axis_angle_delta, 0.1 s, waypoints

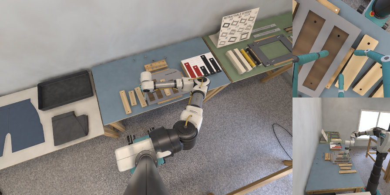R 463 -161 55, 0 -1 -100, -4 100 -1, 77, tips 0 -45 200, 39 22 200, -39 22 200. Base. Camera 29 -27 1137, 34 -10 -93, -30 -95 0

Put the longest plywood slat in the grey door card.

position: 0.1 4.9 0.1; rotation: 0.62 0.08 -0.78 1.1; gripper: 7.7; thumb: 0.0 0.0 0.0; index: 0.0 0.0 0.0; middle: 0.0 0.0 0.0
base: 0.0 0.0 0.0
